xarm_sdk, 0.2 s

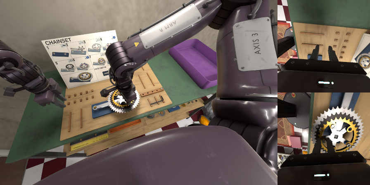R 375 -48 946, 0 0 -100, 96 28 0, 18. L 464 269 970, 0 0 -100, 100 0 0, 30. Base. Camera 123 -22 1390, 53 -19 -83, -33 -94 0
right.set_servo_cartesian([375.1, -47.6, 946.4, 179.9, 0.2, 106.3])
right.set_gripper_position(139)
left.set_servo_cartesian([463.8, 268.9, 969.8, -179.8, 0.1, 90.1])
left.set_gripper_position(233)
base.move(0.0, 0.0, 0.0)

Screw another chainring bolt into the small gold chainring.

right.set_servo_cartesian([375.8, -47.6, 946.9, 180.0, 0.2, 134.8])
left.set_servo_cartesian([463.9, 268.8, 969.7, -179.8, 0.0, 90.1])
